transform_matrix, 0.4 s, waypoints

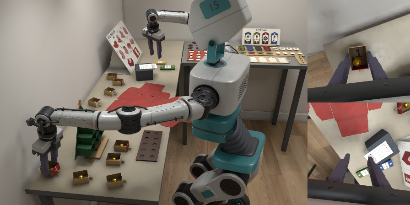R 527 -286 997, 6 -24 -97, 97 -22 11, 50. L 538 624 831, 18 2 -98, 16 -99 0, 45. Base. Camera -279 1205 1649, 42 -75 -50, -88 -47 -3
right matrix: 0.237 0.970 0.060 0.527 0.946 -0.216 -0.240 -0.286 -0.220 0.114 -0.969 0.997; gripper: 0.050
left matrix: 0.972 0.159 0.176 0.538 0.157 -0.987 0.025 0.624 0.178 0.003 -0.984 0.831; gripper: 0.045
base: 0.000 0.000 0.000

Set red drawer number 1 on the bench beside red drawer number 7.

right matrix: 0.401 0.916 0.017 0.529 0.912 -0.397 -0.107 -0.219 -0.091 0.058 -0.994 0.930
left matrix: 0.970 0.167 0.175 0.524 0.165 -0.986 0.027 0.610 0.177 0.003 -0.984 0.875; gripper: 0.044
